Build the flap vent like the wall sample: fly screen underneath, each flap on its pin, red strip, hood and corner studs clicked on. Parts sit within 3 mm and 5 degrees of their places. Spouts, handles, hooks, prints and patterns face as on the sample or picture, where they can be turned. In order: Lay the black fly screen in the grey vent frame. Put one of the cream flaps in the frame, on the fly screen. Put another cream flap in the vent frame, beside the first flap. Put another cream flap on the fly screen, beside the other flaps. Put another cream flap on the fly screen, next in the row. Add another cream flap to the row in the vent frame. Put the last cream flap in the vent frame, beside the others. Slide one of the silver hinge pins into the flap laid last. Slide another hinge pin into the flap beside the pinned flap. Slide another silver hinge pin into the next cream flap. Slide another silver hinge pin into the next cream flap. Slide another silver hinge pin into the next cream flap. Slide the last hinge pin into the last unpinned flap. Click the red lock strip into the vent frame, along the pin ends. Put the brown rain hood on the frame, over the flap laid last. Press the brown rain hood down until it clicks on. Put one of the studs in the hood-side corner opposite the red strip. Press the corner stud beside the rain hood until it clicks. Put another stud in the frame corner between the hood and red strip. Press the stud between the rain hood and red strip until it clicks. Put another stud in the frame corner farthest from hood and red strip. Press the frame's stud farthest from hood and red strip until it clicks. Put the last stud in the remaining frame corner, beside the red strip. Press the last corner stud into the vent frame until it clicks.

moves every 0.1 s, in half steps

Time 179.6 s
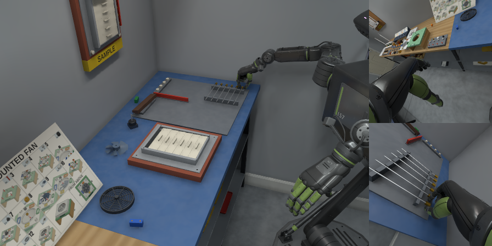C534 R577727668491600503408490537006t515532624i516561626m506544574r490540566l478539560e669663623 L581671408501600500595500532096t515512623i521394624m504394625r487393622l472396602e662646368

R499506498
R499502498
hold
hold
Rt500505500i500494500
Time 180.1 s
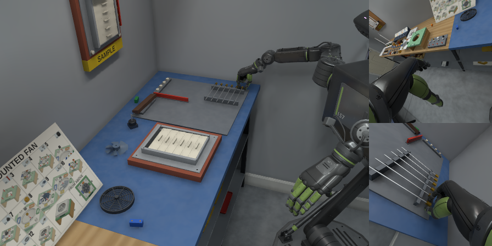C534 R577728668491599503408490537006t515532624i516561626m506544574r490540566l478539560e669664623 L581671408501600500595500532096t515512623i521394624m504394625r487393622l472396602e662646368

hold
Rt500505500i501494500
Rt500502499i500496499
Rt501507498i502492497m500500498r500501499l501500499
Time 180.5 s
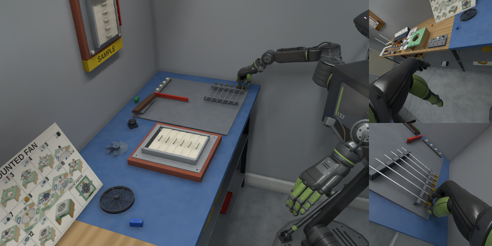C534 R577728668490599503408490537002t515534625i516557626m506544574r490540566l478539560e669664623 L581671408501600500595500532096t515512623i521394624m504394625r487393622l472396602e662646368

Rt501511496i502488495m500500497r500500497l501500497
Rt501512496m500500497
Rt501513496i502488496m500500497r500500497l501500497
Rm500500497r500500497l501500497
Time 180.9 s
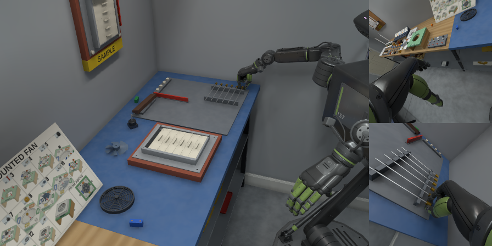C534 R577728668491599503408490537000t515535624i516557626m506544571r490540563l479539557e669664623 L581671408501600500595500532096t515512623i521394624m504394625r487393622l472396602e662646368

Rm500500497r500500497
hold
Rt501512496m500500498r500501498l501499500
Rl501499500
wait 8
R499494498
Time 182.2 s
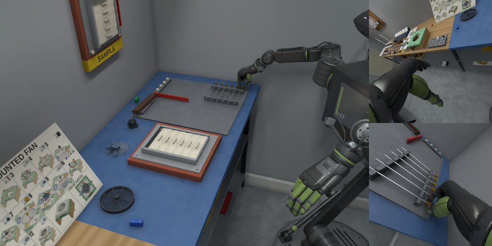C534 R577728668491599503408490537000t515535624i517557626m506544567r491540559l480538554e669664623 L581671408501600500595500532096t515512623i521394624m504394625r487393622l472396602e662646368

R499488498e503504498
R501474497
R495460496
R469460485499500498500
